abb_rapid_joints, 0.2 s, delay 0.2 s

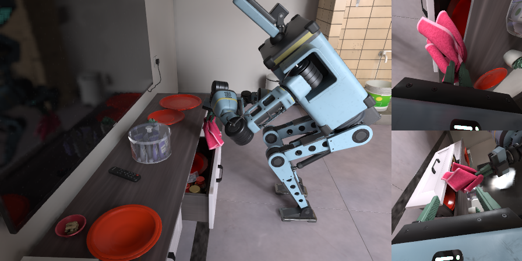R joints 16 16 11 115 95 -69 10, 392 -189 499, 40 89 -23, 17 17 97, 86. L joints 90 17 -64 110 -140 96 156, 520 10 551, 27 -18 -95, 95 -9 29, 11. Torso joints 140. Base. Camera 404 1343 1182, 13 -88 -46, -99 -13 -3
T_ROB_R: MoveAbsJ [16.0,15.9,11.0,115.1,95.1,-69.4,10.3], vmax, fine, tool0;
T_ROB_R: g_MoveTo 86.0;
T_ROB_L: MoveAbsJ [89.5,17.3,-63.6,109.9,-140.1,96.4,155.6], vmax, fine, tool0;
T_ROB_L: g_MoveTo 10.7;
Set_torso [140.5];
Set_base [0.0,0.0,0.0];

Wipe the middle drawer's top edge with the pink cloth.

T_ROB_R: MoveAbsJ [22.5,19.4,3.7,115.4,87.9,-71.8,4.9], vmax, fine, tool0;
T_ROB_R: g_MoveTo 82.0;
T_ROB_L: MoveAbsJ [94.1,27.0,-62.1,109.2,-133.6,101.6,141.9], vmax, fine, tool0;
T_ROB_L: g_MoveTo 5.4;
Set_base [0.0,0.2,0.0];
